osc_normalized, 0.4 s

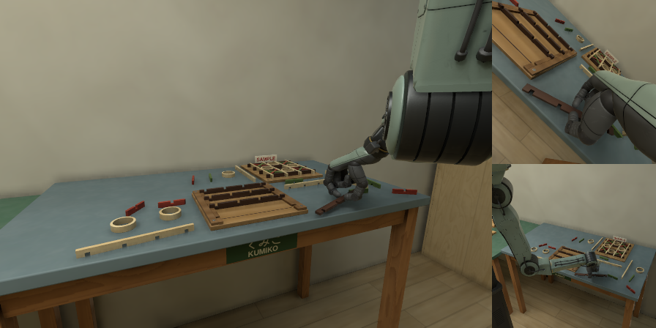R 520 -171 22, 0 0 -100, 91 42 0, 3, tips 22 39 129, 25 69 131, 8 53 78, -13 50 69. Base. Camera -103 214 278, 96 -16 -22, -16 -99 0

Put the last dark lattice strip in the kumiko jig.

[0.000, -0.001, 0.181, 0.000, 0.000, 0.000, 1.00, 0.000, 0.000, 0.000, 0.000, 0.000, 0.000, 0.000, 0.000, 0.000, 0.000, 0.000, 0.000, 0.000, 0.000, 0.000]
